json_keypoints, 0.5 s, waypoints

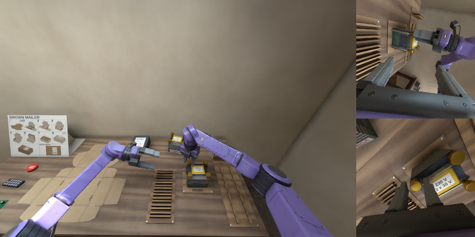R 568 -149 970, -1 0 -100, -60 -80 0, 35. L 552 40 1037, -16 -93 -34, -6 -34 94, 94. Base. Camera 138 -14 1565, 82 -13 -56, -16 -99 0
{"right": {"points": [568.6, -149.2, 1089.7, 584.3, -127.2, 969.6, 551.7, -171.3, 969.8]}, "left": {"points": [570.6, 151.4, 1078.6, 548.4, 21.0, 1090.7, 555.0, 59.7, 983.8]}, "base": [0.0, 0.0, 0.000]}

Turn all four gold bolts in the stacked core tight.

{"right": {"points": [528.2, -185.8, 1110.7, 529.9, -157.9, 990.8, 524.7, -212.4, 990.5]}, "left": {"points": [570.8, 151.5, 1078.2, 548.4, 21.2, 1090.7, 555.0, 59.7, 983.6]}, "base": [0.0, 0.0, -0.001]}
